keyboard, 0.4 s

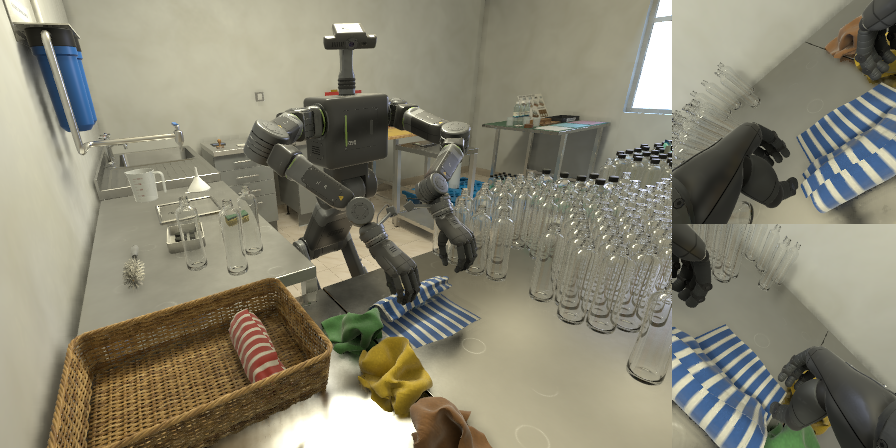R 140 495 748, 5 100 -1, 71 -4 -71, 30, tips 15 24 125, 21 70 125, 4 69 125, -13 70 122, -27 72 110. L 302 495 878, 1 100 -2, -53 2 85, 30, tips 15 -24 124, 21 -70 125, 4 -70 125, -13 -70 122, -28 -72 110. Base. Camera 604, -2 38 93, 100 4 0

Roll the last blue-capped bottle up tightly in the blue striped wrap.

R> d3 r31 s5 L> d3 r32 s6
